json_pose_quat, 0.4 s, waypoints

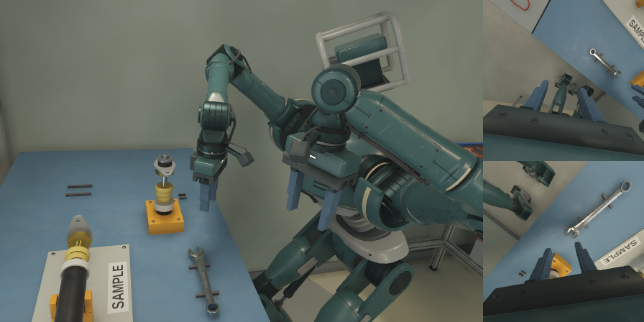R 424 19 144, 0 -1 -100, 61 79 0, 44. L 360 308 282, 1 -1 -100, 30 -95 1, 57. Base. Camera 706 734 603, -41 -81 -41, -91 40 10
{"right": {"position": [0.424, 0.019, 0.144], "rotation": [0.003, 0.324, 0.946, -0.002], "gripper": 0.044}, "left": {"position": [0.360, 0.308, 0.282], "rotation": [0.006, 0.988, 0.151, 0.005], "gripper": 0.057}, "base": [0.000, 0.000, 0.000]}

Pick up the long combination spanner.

{"right": {"position": [0.438, 0.040, 0.114], "rotation": [0.002, 0.525, 0.851, -0.001]}}
